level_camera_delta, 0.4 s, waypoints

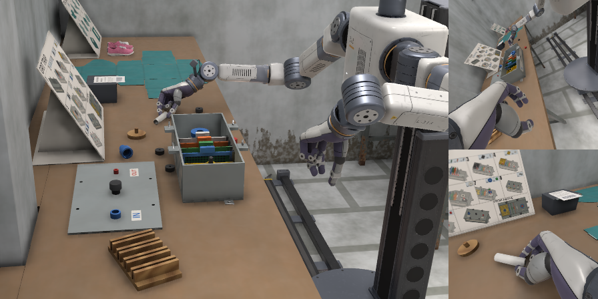R -191 737 1976, -25 71 -66, -93 0 36, 7, tips 15 30 124, 16 60 125, 7 44 69, -10 40 61, -21 40 55. L 221 532 1100, -1 100 0, 43 0 -90, 35, tips 15 -22 125, 24 -71 125, 6 -72 126, -10 -40 66, -21 -39 59. Base. Camera 752, 1 40 92, 100 -3 0

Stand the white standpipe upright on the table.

R500460500522496492493t501514496i502487495m500500497r500501497l500500498 L500500500500501500501t500500500i500499500m500500500r500500500l500500500 B500500500
